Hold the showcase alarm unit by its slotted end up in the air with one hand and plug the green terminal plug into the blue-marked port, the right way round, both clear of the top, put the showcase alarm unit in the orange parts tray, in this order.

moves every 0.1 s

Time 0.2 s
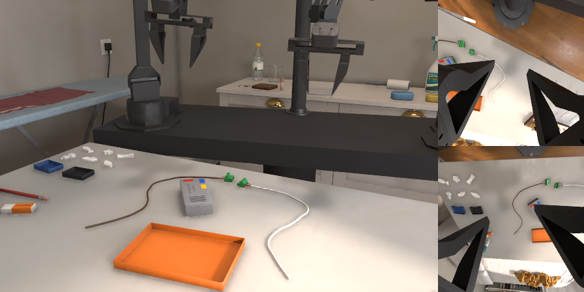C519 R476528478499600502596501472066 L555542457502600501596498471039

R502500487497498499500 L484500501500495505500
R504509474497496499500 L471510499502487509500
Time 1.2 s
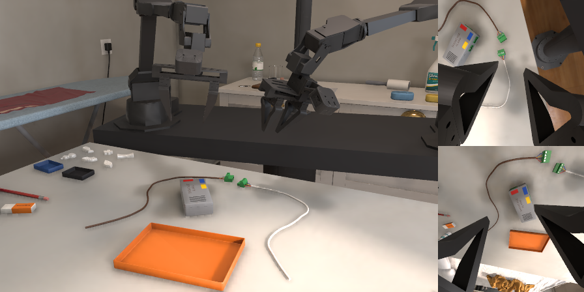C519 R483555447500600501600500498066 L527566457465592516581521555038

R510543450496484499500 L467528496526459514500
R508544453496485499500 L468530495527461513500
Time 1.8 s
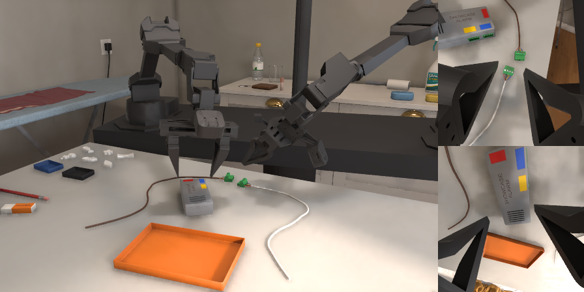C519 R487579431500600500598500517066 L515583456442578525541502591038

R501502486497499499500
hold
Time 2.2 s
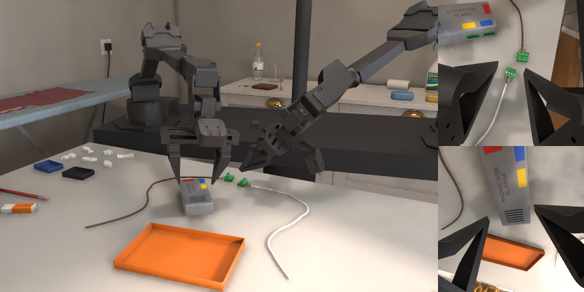C519 R487581429500600500598500518066 L513585456441577525539501592038

R500493493498503496500 L495492499499504502500
R502501491501507490500 L500500496498510500500
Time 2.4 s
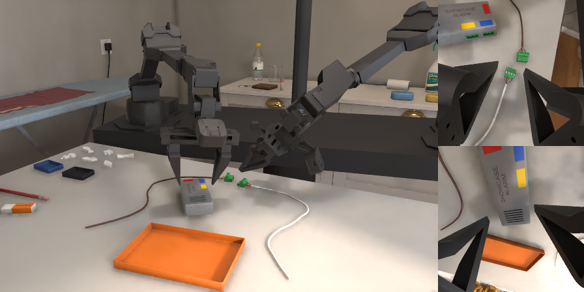C519 R487581429502600500598498518066 L513585456442577526541501591038

R502508491502508488500 L503509495498512499500
R499512493502507490500 L504516493498509499500
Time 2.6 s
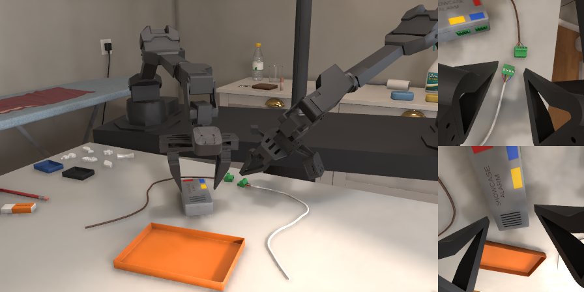C519 R488585429508600503599492513066 L515589457446579530548500588038

R498512495 L501516492499503500500
R500512496499501497500 L498513494
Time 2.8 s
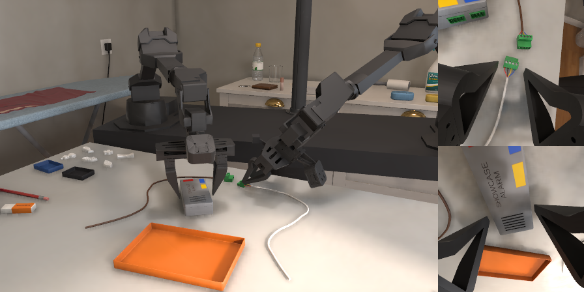C519 R487587428511599503599489511066 L516593456448580531550499587038

R501511498499500499500 L495506496
R501505498
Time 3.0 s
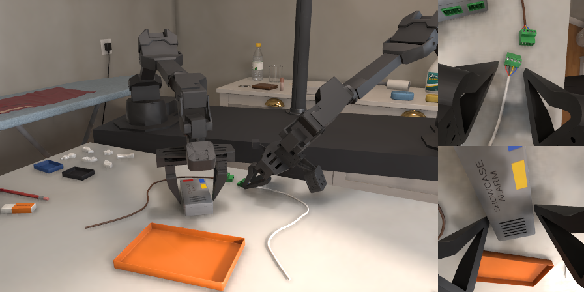C519 R487590428511599504599489511066 L516595456448579531549499587037

hold
hold
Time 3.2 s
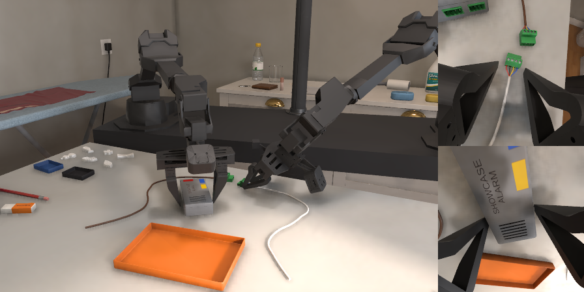C519 R487591428511599504599489511066 L516595456447579531549499587037

L495494498499500502500
L493492500498500502500
L491489501497501501500
L490489502
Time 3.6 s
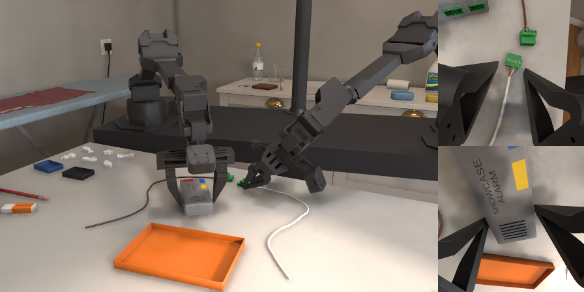C519 R487591428511599504599489511066 L516595456448580530549500587038

L490489502497501502500
hold
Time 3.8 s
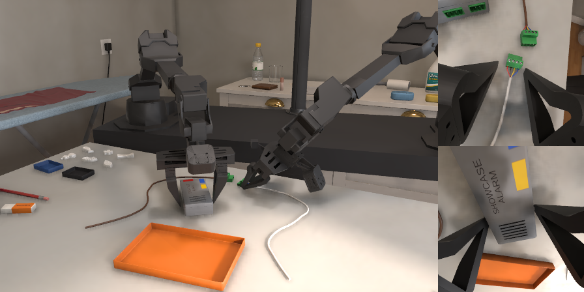C519 R487591428511599504599489511066 L515595455448580529550500587038

L491490503
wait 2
L491489505
R501493497498500499460 L490489506499501504462
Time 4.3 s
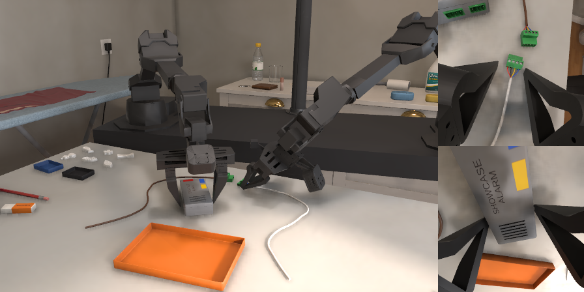C519 R487591428511599504599489511066 L515595455448580529550501587038

R501493497498500499460
R501493498498500500460
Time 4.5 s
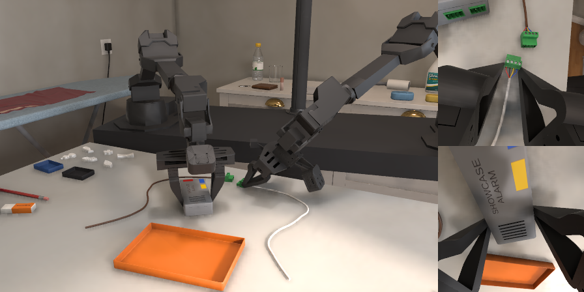C519 R487591428511599504599489511056 L515595456448580529550501587020

R501493498498500500490
R501493498498500500490
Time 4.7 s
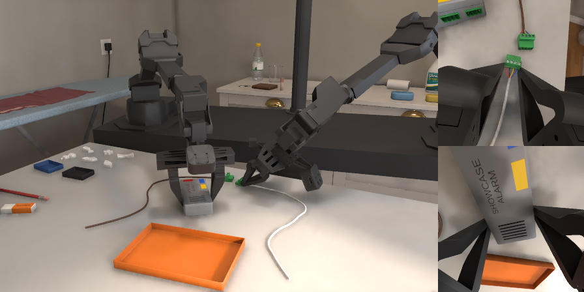C519 R487591428511599504599489511056 L514595457448580529550501587020

R501493498498500500490
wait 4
R504472495496500499500 L495475499
R507453494494501498500 L497460498498500503500
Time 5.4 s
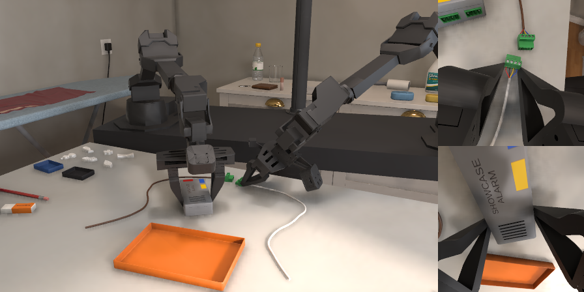C519 R487591428511599504599489511056 L514595457448580529550501586020

R511437499491507496500 L502443496497499503500
R516423502488514494500 L506426494494498504500
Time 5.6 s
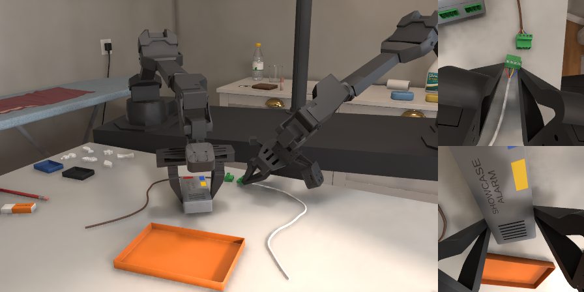C519 R488588429511599504599489508056 L515593457449581529550500586020

R523421510485522492500 L515421494490496503500
R529431518485527490500 L523425495486495501500
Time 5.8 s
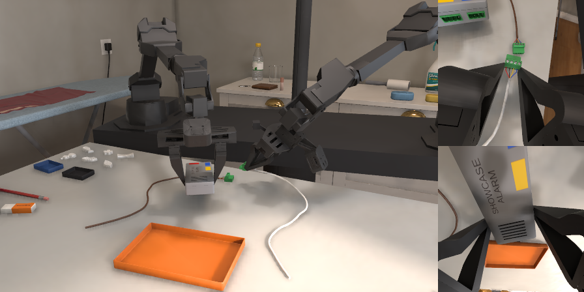C519 R490578430514599497599486498056 L517583456448582526549503587020

R535444526485528489500 L529435496482493499500
R539454531485526488500 L528447498479492498500
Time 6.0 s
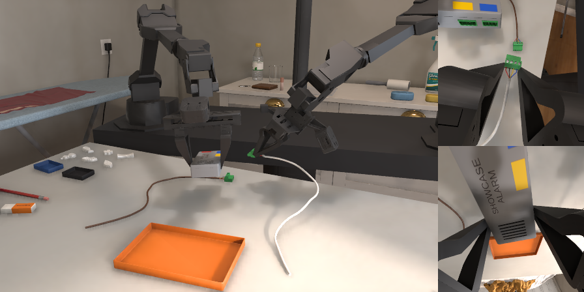C519 R494572434517598489597481482056 L522575455450585518545509589020

R537464530487520490500 L515465503482493499500
R531471525490513493500 L500481505486496500500
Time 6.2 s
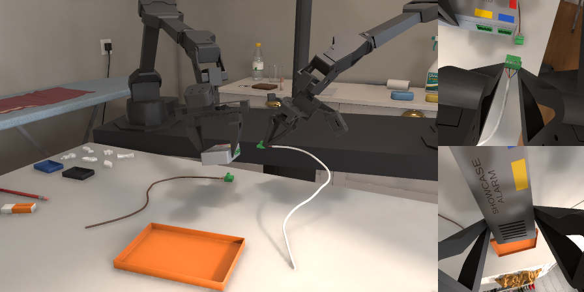C519 R500569439520596481592475470056 L526571455452587507541516590020

R520476515492507495500 L493488505
hold
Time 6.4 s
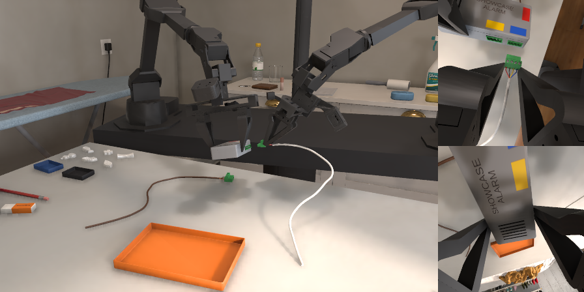C519 R504569443521595478590473466056 L526571456453588502541520589020

hold
R501478497 L495487499
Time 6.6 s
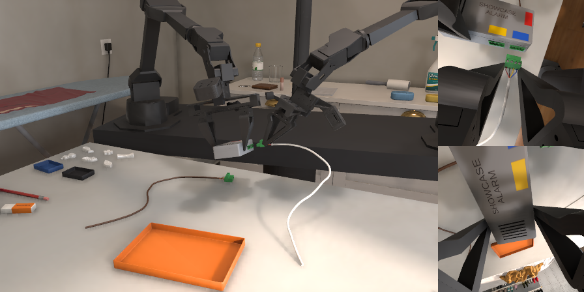C519 R504569444521595477590472466056 L526571456453588501541521589020

hold
R502478497496500498500 L494487500499499503500
R502481497 L493488503498498502500
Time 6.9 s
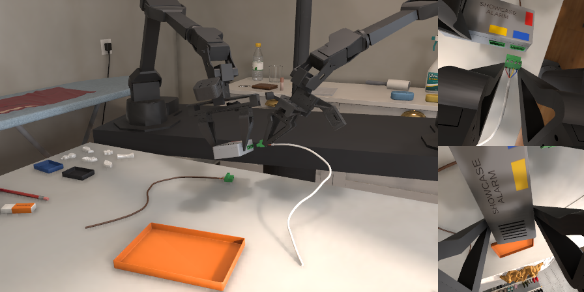C519 R504569444521595477590472466056 L526571456453588500541521589020

R503484496497500498500 L490489505497497501500
R503484496 L488490507496497501500
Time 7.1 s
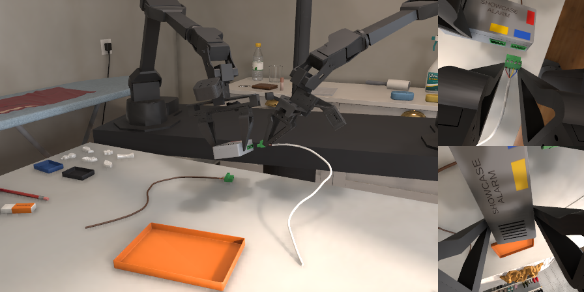C519 R504569444521595477590472466056 L526572456454589499539521590020

L486490508496498501500
L486490505
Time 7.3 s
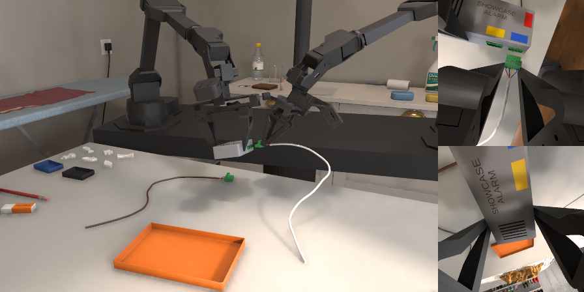C519 R504569444521595477590472466056 L525572458455589497538522590020

R504484496 L486488504
R509482497496500496500 L486487506499500504500
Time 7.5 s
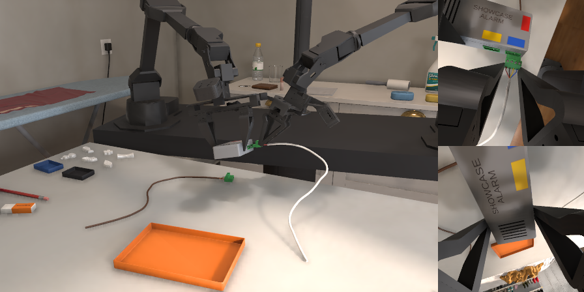C519 R504569444521595477590472466056 L524572459456590496538523590020

R514480497496500495500 L486486509500501505500
R515479498 L486486510
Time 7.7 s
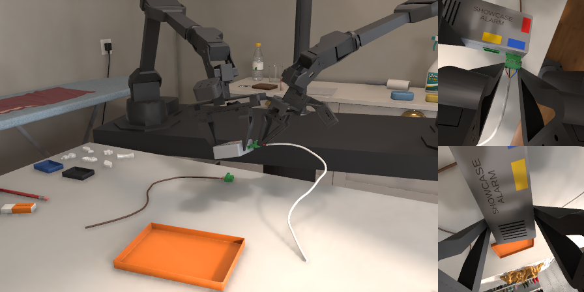C519 R504569444521595477590472466056 L523572458456590496537523590020

hold
R516479498
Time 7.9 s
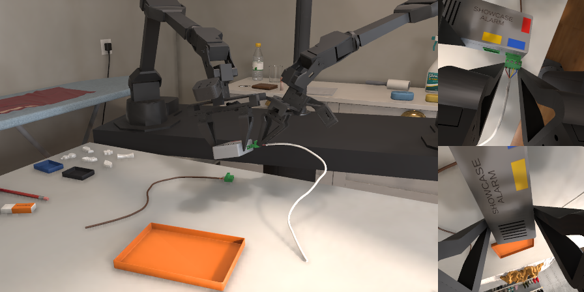C519 R504569444521595477590472465056 L523572458455589496537523590020

hold
R517480499 L488486509
R520480502496499495500 L490485502499501505500
R522480504497498494500 L491485496499500505500
R522481505 L491486494
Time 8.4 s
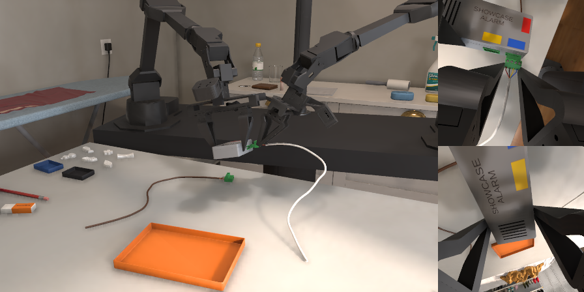C519 R504569444521595477589472465056 L523572458455589496537523590020

L491486493
hold
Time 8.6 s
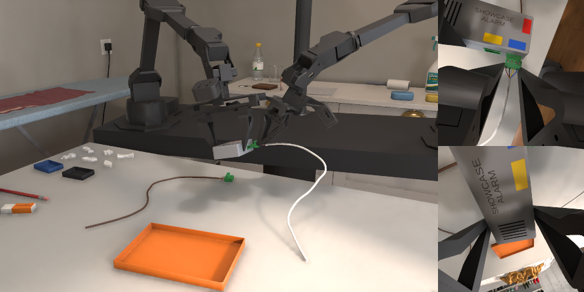C519 R504569444522595478589471465056 L523572458455589496537523590020

hold
R525477503496499493500 L488487505
R529472501495500491500 L484489516499499505500
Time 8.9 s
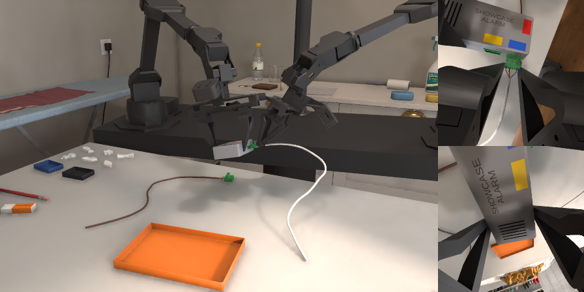C519 R504569444522595477589471465056 L523572458455589496538523590020

R538467503495501488500 L480492527500497507500
R547463505494501485500 L477496538500496508500
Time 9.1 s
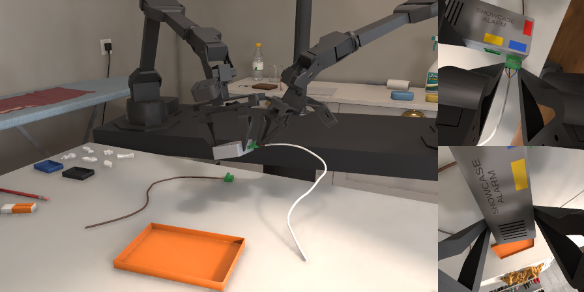C519 R504569443523595477589470464056 L522572458455589494534523591020

R552462507494501485500 L475498545499495509500
R555461509494500485500 L475501549499495509500
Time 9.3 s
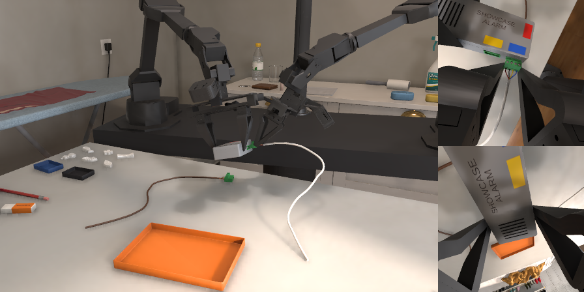C519 R504568443525594476587468463057 L521573459453588491528524593020

R554462511495499486490 L476500548499496508500
R549464510495498488490 L480497543499498507500
